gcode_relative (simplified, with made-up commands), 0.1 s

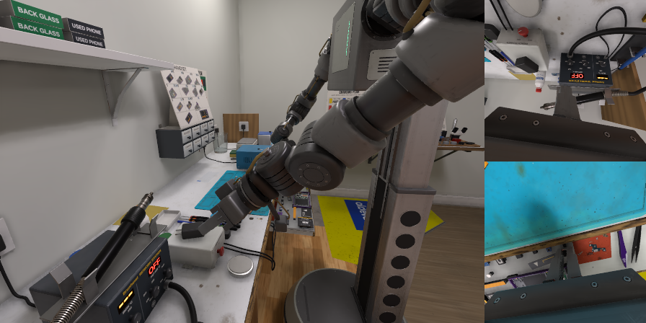R 288 -239 47, 0 0 -100, -10 -100 0, 8. L 474 462 259, 75 -6 -66, 19 97 13, 0. Base. Camera 329 843 528, 16 -94 -30, -99 -16 -3

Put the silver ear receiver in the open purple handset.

T1 G91 G1 X-23.1 Y2.9 Z1.6 A0.0 B-0.1 C0.5 S5.2
T2 G91 G1 X0.0 Y0.0 Z0.0 A0.0 B0.0 C0.0 S0.3
